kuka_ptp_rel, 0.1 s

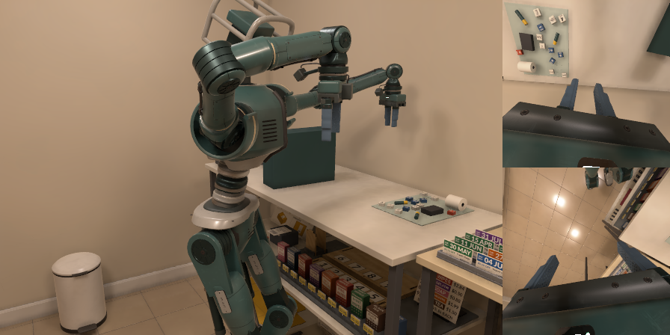R joints 147 55 -115 115 -53 98 -124, 345 -239 396, 0 0 -100, 0 100 0, 110. L joints 96 71 -74 65 82 -110 33, 446 575 305, 0 1 -100, -66 75 1, 30. Torso joints 470. Base. Camera 519 -1236 562, -35 91 -24, 94 35 -2

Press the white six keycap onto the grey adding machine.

R: PTP_REL {A1 -0.10, A2 0.08, A3 -0.07, A4 -0.12, A5 -0.11, A6 0.01, A7 -0.19}
L: PTP_REL {A1 0.02, A2 -0.15, A3 -0.02, A4 -0.04, A5 -0.05, A6 -0.04, A7 0.09}
SET_base({forward 0.9, left -1.0, turn_left -0.09})
